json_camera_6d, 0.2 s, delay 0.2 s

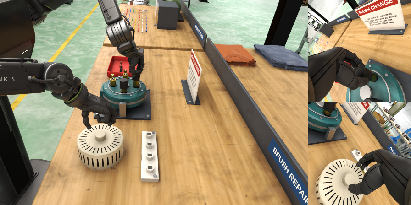R -161 62 665, -7 82 56, 91 -18 38, 46, tips 12 10 104, 20 68 105, 6 69 105, -9 33 56, -18 32 50. L -69 -117 885, -7 82 56, -43 48 -76, 23, tips 13 -21 104, 20 -55 105, 5 -56 105, -8 -35 47, -18 -35 43. Base. Camera 1435, 7 -82 -56
{"right": {"position": [-0.161, 0.062, 0.665], "rotation": [-0.413, -0.539, 0.734, 0.908, -0.179, 0.380], "gripper": 0.046, "thumb": [0.012, 0.010, 0.104], "index": [0.020, 0.068, 0.105], "middle": [0.006, 0.069, 0.105], "ring": [-0.009, 0.033, 0.056], "little": [-0.018, 0.032, 0.050]}, "left": {"position": [-0.069, -0.117, 0.885], "rotation": [0.898, 0.298, -0.323, -0.434, 0.482, -0.761], "gripper": 0.023, "thumb": [0.013, -0.021, 0.104], "index": [0.020, -0.055, 0.105], "middle": [0.005, -0.056, 0.105], "ring": [-0.008, -0.035, 0.047], "little": [-0.018, -0.035, 0.043]}, "base": [0.000, 0.000, 0.000]}

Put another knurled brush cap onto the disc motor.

{"right": {"position": [-0.161, 0.062, 0.665], "rotation": [-0.413, -0.539, 0.734, 0.908, -0.178, 0.380], "gripper": 0.046, "thumb": [0.012, 0.010, 0.104], "index": [0.020, 0.068, 0.105], "middle": [0.006, 0.069, 0.105], "ring": [-0.009, 0.033, 0.056], "little": [-0.018, 0.032, 0.049]}, "left": {"position": [-0.069, -0.117, 0.886], "rotation": [0.898, 0.298, -0.324, -0.435, 0.482, -0.761], "gripper": 0.008, "thumb": [0.016, -0.046, 0.095], "index": [0.018, -0.042, 0.101], "middle": [0.005, -0.042, 0.100], "ring": [-0.008, -0.035, 0.047], "little": [-0.018, -0.035, 0.043]}, "base": [0.000, 0.000, 0.000]}
